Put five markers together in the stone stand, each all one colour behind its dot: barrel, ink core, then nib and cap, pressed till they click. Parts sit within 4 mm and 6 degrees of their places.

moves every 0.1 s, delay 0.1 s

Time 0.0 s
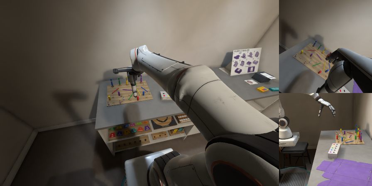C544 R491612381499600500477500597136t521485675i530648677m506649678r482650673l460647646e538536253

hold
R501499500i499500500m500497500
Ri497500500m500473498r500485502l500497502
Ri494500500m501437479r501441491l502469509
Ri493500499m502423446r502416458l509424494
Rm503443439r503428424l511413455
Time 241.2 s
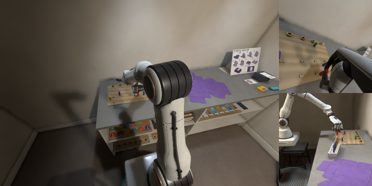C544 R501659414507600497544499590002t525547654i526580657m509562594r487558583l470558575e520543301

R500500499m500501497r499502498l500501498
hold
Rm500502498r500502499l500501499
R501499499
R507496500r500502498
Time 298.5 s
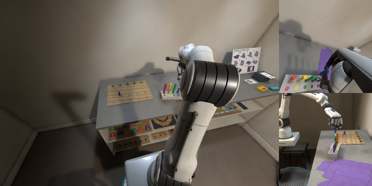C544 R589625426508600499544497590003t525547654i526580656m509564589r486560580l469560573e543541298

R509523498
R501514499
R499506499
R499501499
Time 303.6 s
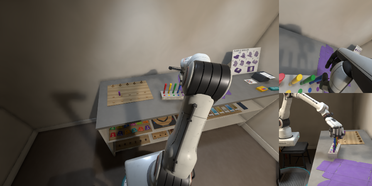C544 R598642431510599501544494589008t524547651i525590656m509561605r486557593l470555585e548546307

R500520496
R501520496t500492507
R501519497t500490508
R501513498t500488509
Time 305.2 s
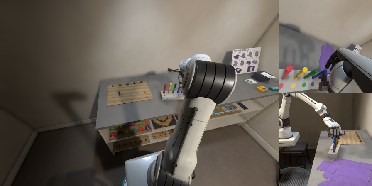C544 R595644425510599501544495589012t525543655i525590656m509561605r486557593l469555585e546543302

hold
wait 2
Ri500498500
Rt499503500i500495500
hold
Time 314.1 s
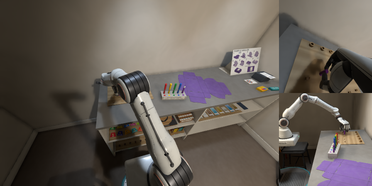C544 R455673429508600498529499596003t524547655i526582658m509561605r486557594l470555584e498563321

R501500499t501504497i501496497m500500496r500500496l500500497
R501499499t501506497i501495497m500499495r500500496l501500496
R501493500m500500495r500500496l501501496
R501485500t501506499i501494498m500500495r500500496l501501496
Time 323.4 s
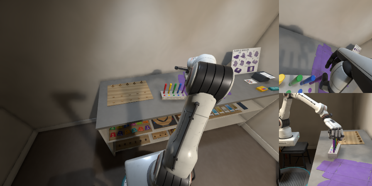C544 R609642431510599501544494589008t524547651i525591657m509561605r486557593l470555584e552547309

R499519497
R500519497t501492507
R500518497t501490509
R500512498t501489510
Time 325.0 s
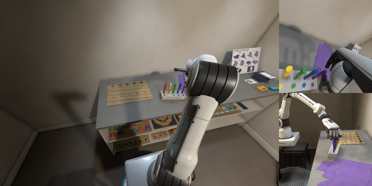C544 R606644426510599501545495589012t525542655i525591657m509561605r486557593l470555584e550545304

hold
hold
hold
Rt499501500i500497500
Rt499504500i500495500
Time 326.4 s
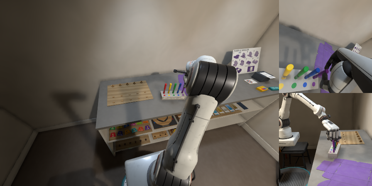C544 R606646426510599501545495589003t524547654i526582656m509562605r486557593l470555584e550545305

R499496499t500505498i500495498m500500495r500500496l501501496
R499493499t500505499m500500496r500500496l501501497
Rm500500496r500501496l501501497
Rm500500496r500501496l500501497
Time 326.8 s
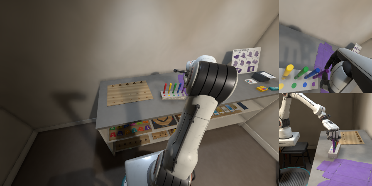C544 R606645426510599501545495589002t524548654i526582656m509562598r486557587l470557579e550545305

Rt501505498i501495498m500500496r499501496l500501497
Rm500500496r499501496l500501497
R500499499t501504499i501496499
R500502499t500501500i500499500m500500501r500500501l500500501
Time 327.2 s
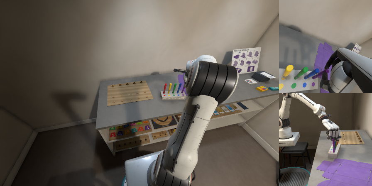C544 R606644426510599501545495589002t524549654i526582656m509562593r486558583l470558575e550545305

R500505499t500499500i500501500m500500503r501500502
R500504499t500499500
Rt500498499i500502499r500500501
Rt500497500i500502500
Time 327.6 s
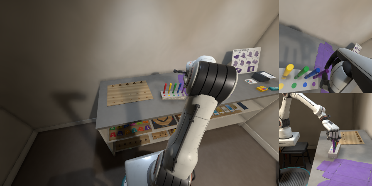C544 R606646426510599501544495589004t524547654i526583656m509562595r487558584l469558576e550545305

R499498499t500494500i499507499m500500502r500499502l501499502
R499487499t499489501i498512500m500500506r500499503l501498504
R499475499t498486503i497516501m500500507l500498505
R500464499t495484513i496517512m500500507r499500503l500499506
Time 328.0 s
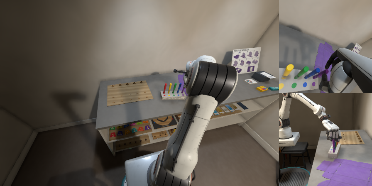C544 R606644426510599501545495589013t524541654i525590656m509562597r487557586l470557578e550545305

R499462497t497486519i497517522r499500503l500499503
R496461490t502486517i499514518m500500503r500500503l500500503
R493464481t503492509r500500503l501500502
R489472470t501496503i501504502r500500503
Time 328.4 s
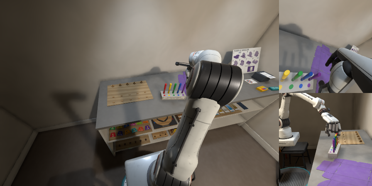C544 R605629424510599501545494589044t521522673i521613676m509561604r486557590l469555583e548542299

R486481463t501499501r500500503
R483488459t501497501
R483491458t499498501
R485493463
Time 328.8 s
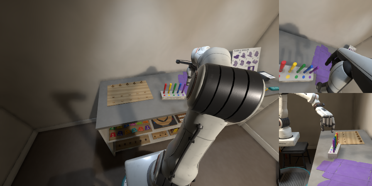C544 R600620410511599502544493589051t524517676i522618678m509561605r486557593l470556585e541537285

R489495472t498500500
R494498484
hold
hold
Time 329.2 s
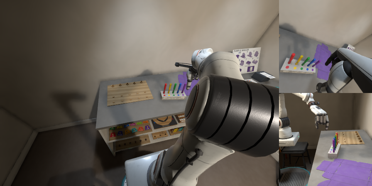C544 R595618398511599502544493589052t522516677i522617678m509561605r486557593l470556585e536535273

hold
hold
hold
hold
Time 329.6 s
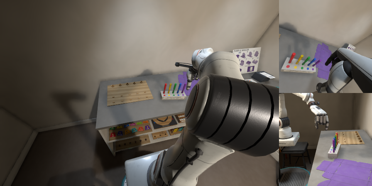C544 R595618398510599501544495589052t522516677i522618678m509561605r486557593l470556585e536535273

R500499500
hold
hold
hold
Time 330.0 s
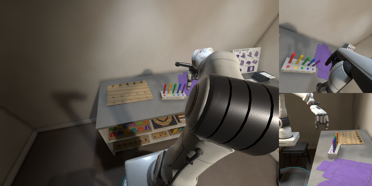C544 R595618398510599501544495589052t522516677i522618678m509561605r486557593l470556585e536535274

hold
hold
hold
hold
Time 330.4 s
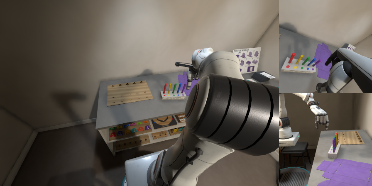C544 R595618398510599501544495589052t522516677i522618678m509561605r486557593l470556585e536535274

done
